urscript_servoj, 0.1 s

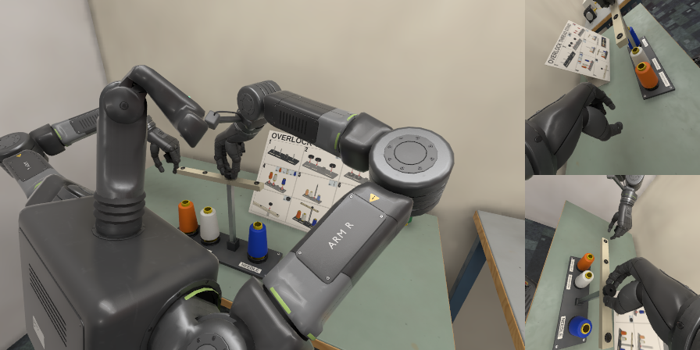R joints 137 17 -88 100 119 -60 7, 400 100 1006, 0 -1 -100, 19 98 -1, 20, tips 15 29 124, 24 64 126, 6 63 125, -10 41 58, -21 40 52. L joints 55 97 -23 107 127 -78 -46, 405 401 908, 0 0 -100, -50 87 0, 17, tips 15 -25 124, 15 -70 126, 6 -43 74, -9 -40 66, -21 -39 59. Torso joints 126. Base. Camera -30 -364 1333, 68 56 -47, 64 -77 1
servoj([2.3987, 0.3049, -1.5290, 1.7444, 2.0761, -1.0450, 0.1179]) # right
rq_move(202) # right
set_thumb([0.015, 0.029, 0.124]) # right
set_index([0.024, 0.064, 0.126]) # right
set_middle([0.006, 0.063, 0.125]) # right
set_ring([-0.010, 0.041, 0.058]) # right
set_little([-0.021, 0.040, 0.052]) # right
servoj([0.9601, 1.6977, -0.4092, 1.8592, 2.2122, -1.3630, -0.7954]) # left
rq_move(211) # left
set_thumb([0.015, -0.025, 0.124]) # left
set_index([0.015, -0.070, 0.126]) # left
set_middle([0.006, -0.043, 0.074]) # left
set_ring([-0.009, -0.040, 0.066]) # left
set_little([-0.021, -0.039, 0.059]) # left
set_torso([0.126])
set_base([0.000, 0.000, 0.0000])

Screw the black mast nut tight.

servoj([2.6239, 0.2767, -1.6858, 1.8459, 1.9425, -0.9744, 0.7022]) # right
rq_move(242) # right
set_thumb([0.018, 0.048, 0.118]) # right
set_index([0.022, 0.054, 0.123]) # right
set_middle([0.006, 0.055, 0.122]) # right
set_ring([-0.010, 0.041, 0.057]) # right
servoj([0.9625, 1.6987, -0.4058, 1.8584, 2.2140, -1.3662, -0.7946]) # left
set_thumb([0.015, -0.024, 0.124]) # left
set_index([0.015, -0.069, 0.125]) # left
set_middle([0.006, -0.044, 0.074]) # left
set_ring([-0.010, -0.040, 0.065]) # left
set_torso([0.125])
set_base([0.000, 0.000, -0.0003])
